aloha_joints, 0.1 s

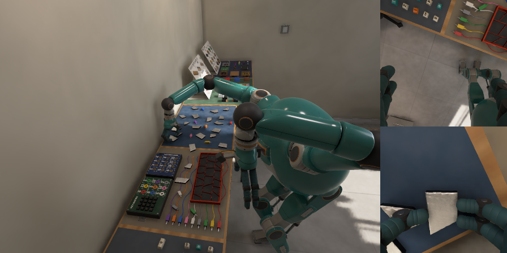R joints 120 73 -94 82 104 -78 -10, 599 -301 6, 1 1 -100, 72 69 1, 33, tips 0 -27 129, 12 23 130, -12 23 130. L joints 51 135 0 104 -44 99 -66, 368 378 266, 0 0 -100, 0 -100 0, 126, tips 0 75 145, 12 -74 147, -12 -74 147. Torso joints 348. Base. Camera 535 865 786, -4 -85 -52, -99 9 -8
[0.885, 2.352, 0.002, 1.815, -0.768, 1.736, -1.146, 1.00, 0.000, 0.075, 0.145, 0.012, -0.074, 0.147, -0.012, -0.074, 0.147, 2.098, 1.265, -1.640, 1.429, 1.816, -1.370, -0.180, 0.26, 0.000, -0.027, 0.129, 0.012, 0.023, 0.130, -0.012, 0.023, 0.130, 0.348, 0.000, 0.000, 0.000]

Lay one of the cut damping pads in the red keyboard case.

[0.888, 2.351, 0.000, 1.816, -0.769, 1.737, -1.146, 1.00, 0.000, 0.075, 0.145, 0.012, -0.074, 0.147, -0.012, -0.074, 0.147, 2.118, 1.272, -1.623, 1.447, 1.819, -1.401, -0.239, 0.14, 0.000, -0.024, 0.128, 0.012, 0.021, 0.130, -0.012, 0.021, 0.130, 0.348, 0.000, 0.000, 0.000]
